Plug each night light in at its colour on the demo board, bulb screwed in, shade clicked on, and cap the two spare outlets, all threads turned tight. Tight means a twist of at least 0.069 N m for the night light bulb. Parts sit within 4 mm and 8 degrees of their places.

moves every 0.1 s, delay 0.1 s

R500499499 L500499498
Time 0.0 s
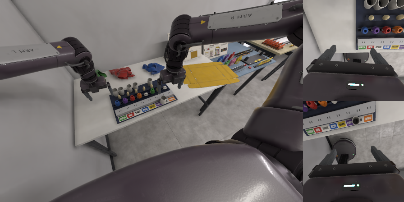C554 R521605343500600500595500532110e583515306 L423620343500600500595500532110e402525274 E481554

R500497499 L500497498
R500490498e497491502 L500490499e502493502
R499482498e497482502 L499482499e502484503
R499476498e497477502 L499476498e502479502
R500473498e497477501 L500474497e503478502
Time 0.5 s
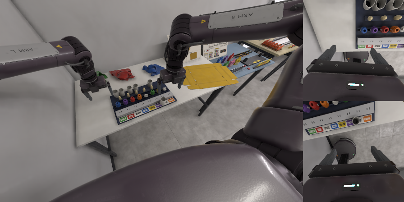C554 R521605342500600500595500532110e583514306 L423619343500600500595500532110e402525274 E481554

R500474499e497478501 L500474498e503479502
R500478499e497479502 L500478499e503481502
R500480499e496480502 L499480499e502482503
R499484499e496481503 L499484498e502484503
R499491498e497488504 L500491498e502490504
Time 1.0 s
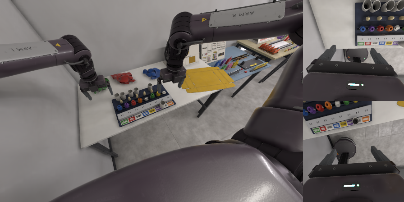C554 R521604343500600500595500532110e583514306 L423618343500600500595500532110e402524274 E481554

L500498498
hold
hold
R500498499
hold
B502497499
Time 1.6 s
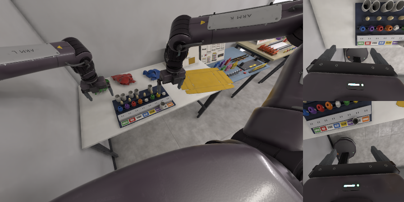C554 R521606342500600500595500532110e583515306 L423620342500600500595500532110e402525274 E481554

B505491496
B510482493
B515473489
B519465486
B522459483
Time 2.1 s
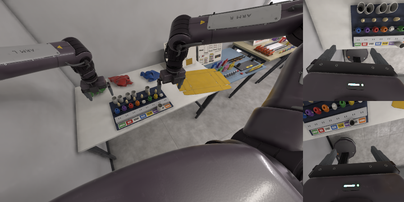C554 R522605343501600500595499532110e585515308 L424620343500600500595500532110e404525276 E481554

B525453480
B528448478
B530444477
B531442477
B531441476
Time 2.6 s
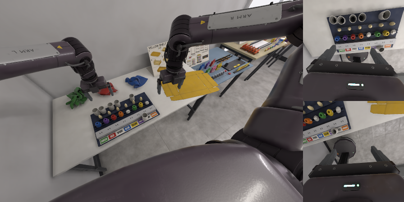C554 R521605343500600500595500532110e587515309 L423620343500600500595500532110e406525278 E481554

B531441476
B530443476
B529445477
B527449479
B525454481
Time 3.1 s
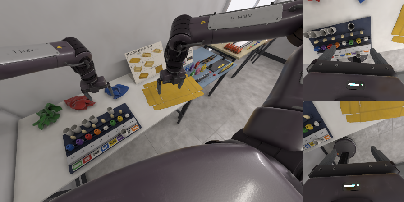C554 R521606342500600500595500532110e583515305 L423620342500600500595500532110e402525273 E481554

B522460484
B518468487
B514475490
B509483493
B504492496
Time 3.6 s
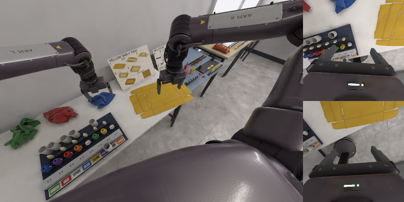C554 R521606342500600500595500532110e583515305 L422620342500600500595500532110e401525273 E481554

hold
hold
hold
hold
hold
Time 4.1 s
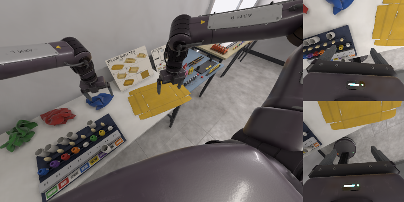C554 R521605343500600500595500532110e584515307 L423620343500600500595500532110e403525275 E481554

hold
hold
hold
hold
hold
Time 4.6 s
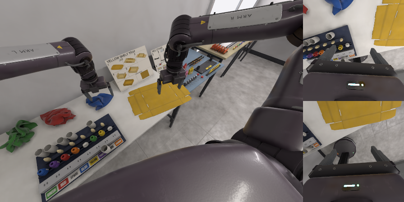C554 R521606342500600500595500532110e583515306 L423620342500600500595500532110e402525274 E481554

E509500
E531502
E563504
E596505
E622506
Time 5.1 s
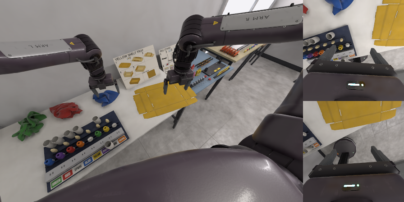C554 R540605337500600500599500516110e595515291 L443620353500600500599500516110e411525289 E491554

E638507
E641508
E631507
E609506
E577504
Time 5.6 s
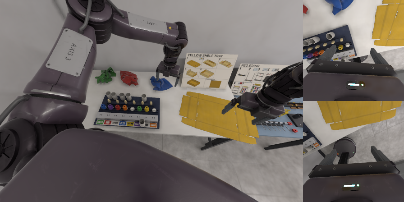C557 R600605281500600500584500446110e610514210 L538619358500600500584500446110e471524331 E532556

hold
hold
hold
hold
hold
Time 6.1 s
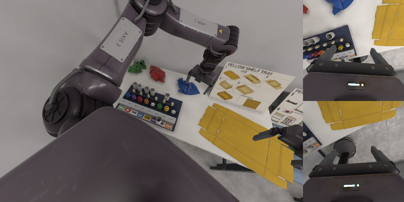C557 R608604260500600500572500430110e604514188 L563619347500600500572500430110e492524334 E544557

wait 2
L494502498500499500460
L489505498500498500460e493508507
L481510497500497499460e486513512
L473516496500495500500
L465522495500493500460
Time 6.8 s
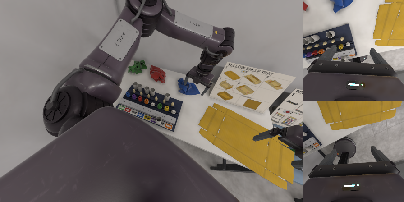C557 R608604259500600500572500430110e603514188 L557622346500600500574500433093e485527339 E544557

L461526494500491500462
L460531493500489500500e470524515
L462533494500488500500e471527513
L465537495500489500500
L470539495500490500500e479528507
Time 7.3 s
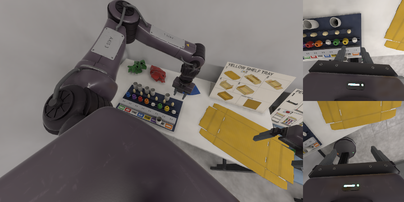C557 R608604260500600500572500430110e604514188 L539637343500600500585500447048e471536345 E544557

L477536495500492500500e485528505
L485532497500494500500e492524503
Re500501504 L492525498500496500500e497522501
L495519499500498500500
L498511499
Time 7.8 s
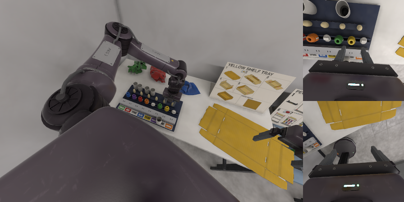C557 R608604259500600500572500430110e604514188 L528656342500600500591500459048e464550347 E544557

L499506499
hold
L499500499
hold
hold
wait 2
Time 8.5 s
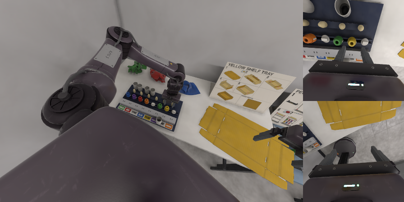C557 R608604260500600500572500430110e604514188 L528660342500600500591500460048e464553347 E544557

hold
L499499498
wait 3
L498503501
L496509502
L495520502e500516499
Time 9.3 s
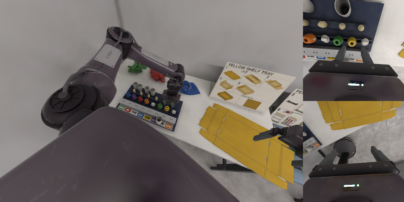C557 R608604260500600500572500430110e604514188 L527661342500600500591500460048e464553347 E544557

L496528502e502522498
L498530501
L500526500
L499518499
L499510498
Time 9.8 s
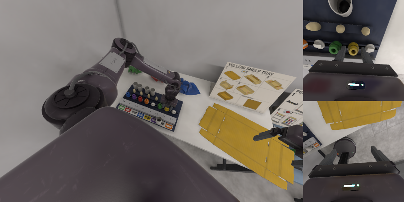C557 R608604260500600500572500430110e604514188 L526676343500600500591500460048e466563346 E544557

hold
L499500499
L499499500500499500460
L499499500500499500460
L499500499500500500460
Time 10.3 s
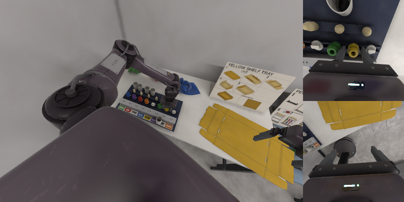C557 R608604260500600500572500430110e604514188 L526677343500600500592500460048e466563346 E544557

hold
L499499499500500500460
L499499499500500500490
L500499500500500500490
L500499500500500500490
hold
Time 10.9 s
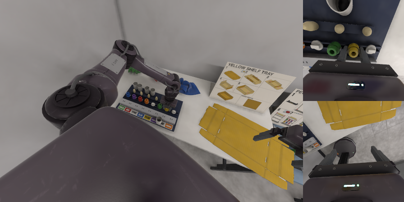C557 R608604260500600500572500430110e604514188 L526677343500600500592500460037e466564346 E544557

L499499499
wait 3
L499494499
L499487499
L497478499
L491473498
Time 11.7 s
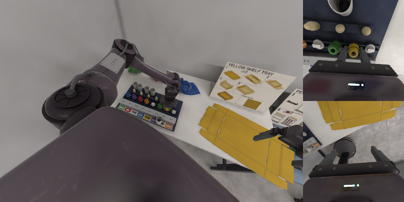C557 R608604260500600500572500430110e604514188 L526673343500600500592500460037e464561346 E544557

L480476497e477484503
L467483495e469488501
L455491494e459492498
L448498493e456496494
L451502492e457497492
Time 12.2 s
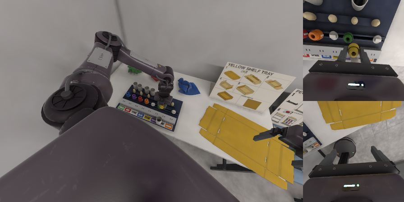C557 R608605260500600500572500430110e604514188 L509664341500600500592500460037e443556346 E544557

L458504493
L471508496
L483512497
L493511498
L499507499
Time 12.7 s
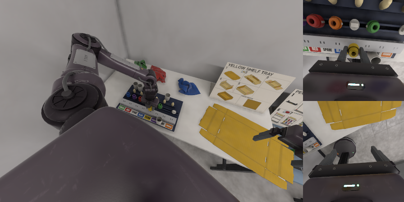C557 R608605260500600500572500430110e605514188 L493669338500600500592500460037e433556343 E544557

hold
L499500499
hold
hold
hold
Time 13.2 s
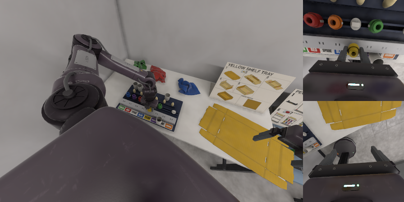C557 R608605260500600500572500430110e604514188 L493670338500600500592500460037e433557343 E544557

L500501499
L500503499
L500505499
L500505499
L499504499
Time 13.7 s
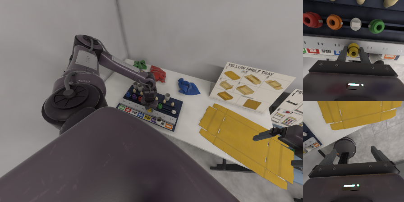C557 R608605260500600500572500430110e604514188 L493672338500600500592500460037e433557343 E544557

L499504499
L499506499
L499507500
L499506500
L499507499
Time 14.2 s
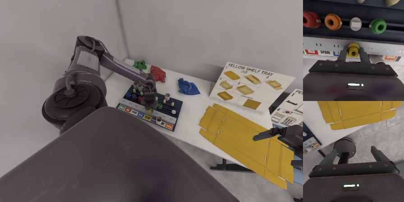C557 R608605260500600500572500430110e604514188 L493674339500600500592500460037e434558344 E544557

L499508500
L499509500
hold
hold
L499504499
L499502499
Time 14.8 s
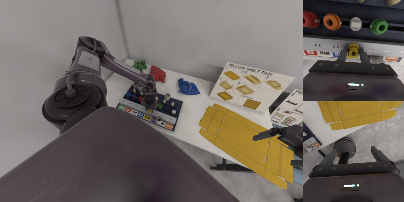C557 R608605260500600500572500430110e605514189 L493675339500600500592500460037e435559344 E544557

L499500499
L499498499
hold
hold
L499499499
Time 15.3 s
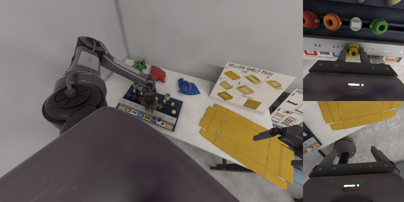C557 R608605260500600500572500430110e604514188 L493675338500600500592500460037e434559343 E544557

hold
hold
hold
L499499499500500500511
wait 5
L500497499
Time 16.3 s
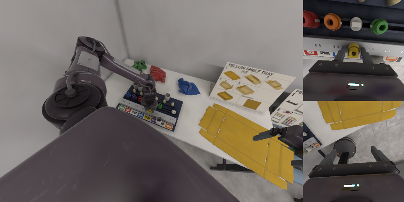C557 R608605260500600500572500430110e604514188 L493675338500600500592500460048e434559343 E544557

L500492499
L500486501
L498480503
L493478508
L485482518
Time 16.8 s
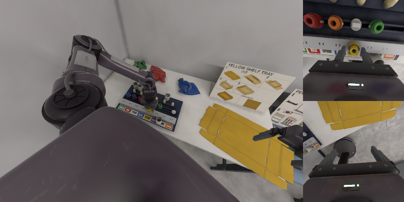C557 R608605260500600500572500430110e604514188 L492669339500600500592500460048e431557342 E544557

L479488528
L474495536
L472499538
L474500534
L479500527
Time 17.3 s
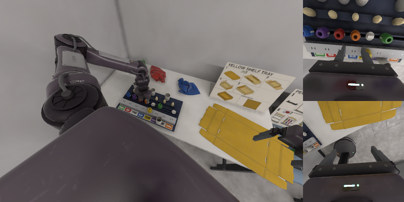C557 R608605260500600500572500430110e605514188 L480664357500600500592500460048e420554337 E544557

L485501519
L490502512
L495503507
L498502503
hold
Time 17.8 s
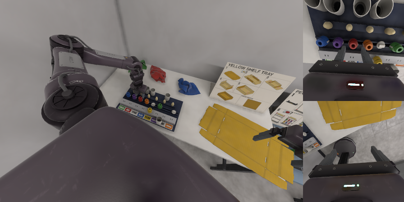C557 R608605260500600500572500430110e605514188 L473665366500600500592500460048e419554336 E544557

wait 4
L500499498
hold
hold
L500505498
L500512498e508501505
L500520499e513504507
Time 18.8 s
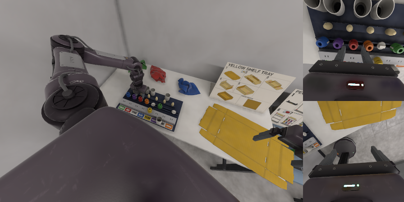C557 R608605260500600500572500430110e605514188 L473667366500600500592500460048e420555337 E544557

L501524500e515505508
L500520498
L500511499
L499504498
hold
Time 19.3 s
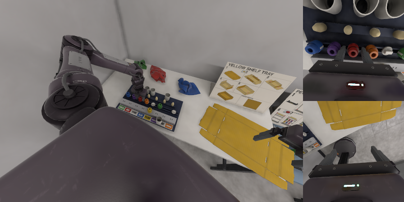C557 R608604260500600500572500430110e604514188 L473677366500600500592500460048e425556339 E544557

hold
L500499499500500500460
L500500499500500500460
L500500499500500500460
hold
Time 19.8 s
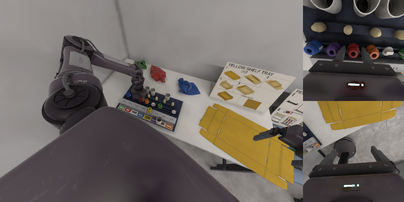C557 R608604260500600500572500430110e604514188 L473677366500600500592500460048e425557340 E544557

L500498498501500500460
L500498498501500500490
L500499499500500500490
L499499500500500500490
L499499499
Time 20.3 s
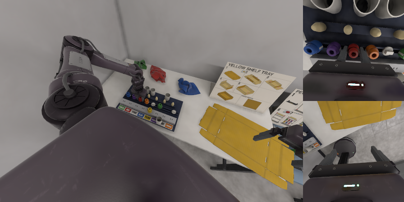C557 R608604260500600500572500430110e604514188 L474677366500600500592500460037e425557340 E544557

hold
hold
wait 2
L500494499
L500487499
L497478497
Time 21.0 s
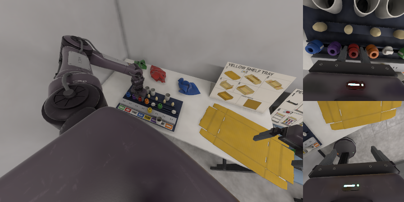C557 R608604260500600500572500430110e604514188 L473676366500600500592500460037e425556339 E544557

L492473495
L480476489
L469483482
L464492480
L465500481
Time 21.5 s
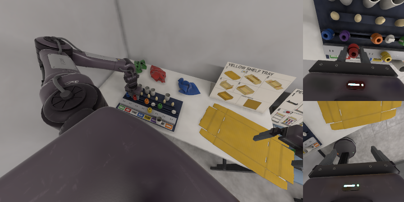C557 R608604260500600500572500430110e605514188 L461665359500600500592500460037e408553328 E544557

L474508485
L486512491
L495511496
L499507499
hold
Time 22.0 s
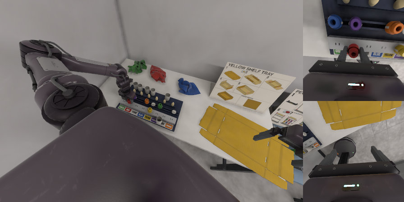C557 R608604260500600500572500430110e605514188 L453670356500600500592500460037e404553324 E544557

L499500498
hold
hold
hold
L501501499
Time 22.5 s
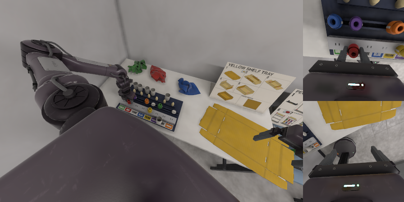C557 R608604260500600500572500430110e605514188 L453670355500600500592500460037e405553325 E544557

L501503499
L500504499
L499504499
L500504498
L500504498
